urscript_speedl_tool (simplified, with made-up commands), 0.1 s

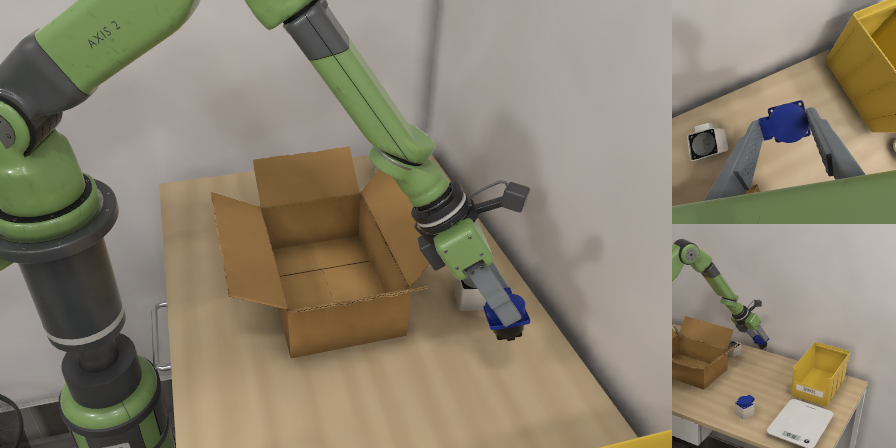R 204 544 554, 57 80 -19, -2 -21 -98, 56. Camera 682, 0 61 80, 100 0 0

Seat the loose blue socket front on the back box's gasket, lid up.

speedl(in_tool([0.032, -0.073, -0.005, -0.39, 0.02, 0.54]), a=5)
rq_move(140)
